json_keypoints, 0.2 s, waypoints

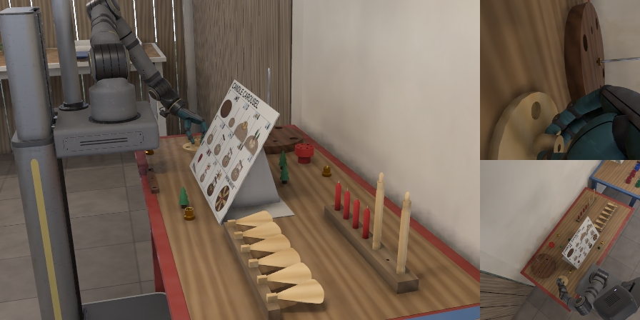R 326 175 28, 0 -53 -85, 100 0 0, 14, tips 13 26 104, 19 53 105, 5 52 105. Base. Camera 45 -1600 594, 22 92 -34, 97 -24 -2
{"arm": {"points": [326.1, 238.2, 129.6, 308.7, 175.1, 27.6, 342.5, 175.0, 27.5], "thumb": [13.5, 26.1, 103.9], "index": [19.5, 52.7, 105.0], "middle": [4.6, 52.5, 105.3]}, "base": [0.0, 0.0, 0.000]}

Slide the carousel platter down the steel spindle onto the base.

{"arm": {"points": [341.6, 237.0, 175.1, 331.1, 173.8, 73.1, 351.1, 173.7, 73.1], "thumb": [14.8, 43.7, 97.6], "index": [18.1, 43.2, 101.9], "middle": [4.4, 42.2, 101.1]}, "base": [0.0, 0.8, 0.000]}
